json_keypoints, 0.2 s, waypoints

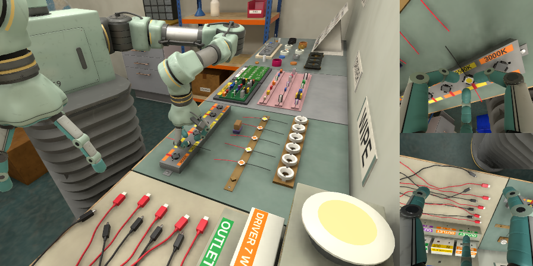R 433 -133 224, 0 0 -100, 0 100 0, 142, tips 0 -82 147, 71 41 147, -71 41 147. L 370 207 45, -5 11 -99, 32 -94 -12, 30, tips 0 23 132, 20 -11 133, -20 -12 133. Base. Camera 837 -156 470, -62 55 -56, 69 72 -6
{"right": {"points": [433.1, -132.8, 343.6, 432.5, -213.8, 223.6, 433.0, -51.7, 223.7], "thumb": [0.0, -81.8, 146.7], "index": [70.7, 40.8, 146.7], "middle": [-70.7, 40.8, 146.7]}, "left": {"points": [375.8, 193.9, 164.5, 378.0, 183.6, 42.4, 362.1, 230.4, 48.3], "thumb": [0.0, 23.0, 132.4], "index": [19.6, -11.1, 132.8], "middle": [-20.0, -11.7, 133.0]}, "base": [0.0, 0.0, 0.000]}

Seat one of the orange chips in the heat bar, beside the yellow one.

{"right": {"points": [433.4, -132.7, 343.6, 432.7, -213.7, 223.5, 433.2, -51.6, 223.7]}, "left": {"points": [432.3, 219.4, 175.6, 437.2, 204.8, 54.0, 419.3, 251.3, 57.9], "thumb": [0.0, 23.2, 132.5], "index": [19.1, -11.1, 132.8], "middle": [-19.7, -11.4, 132.9]}, "base": [0.0, 0.1, 0.000]}
